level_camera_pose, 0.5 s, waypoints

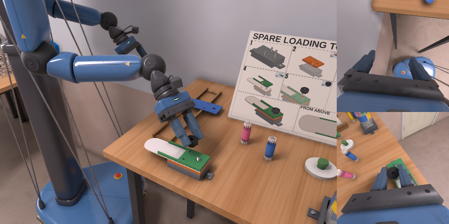R 56 432 558, 47 64 -61, -80 0 -61, 33. L -131 452 1113, 55 82 -16, -51 18 -84, 94. Base. Camera 1367, -1 53 85, 100 1 0
R514608390547564439420500439033 L467613528555582484449518416094 B500500500

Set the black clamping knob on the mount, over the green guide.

R514609388548564440422500437027
